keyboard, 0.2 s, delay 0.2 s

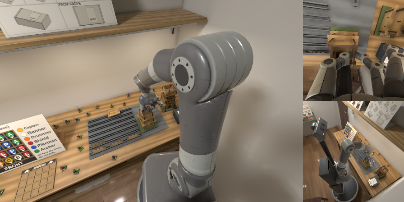R -12 636 456, 10 99 5, 90 -12 42, 0, tips 0 -11 175, 30 95 176, 0 11 177, -30 94 176. Base. Camera 1646, 0 77 64, 100 0 0

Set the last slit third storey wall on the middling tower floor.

> z13 thumb 0 -5 0 index 0 9 -4 middle 0 4 0 ring 0 9 -3
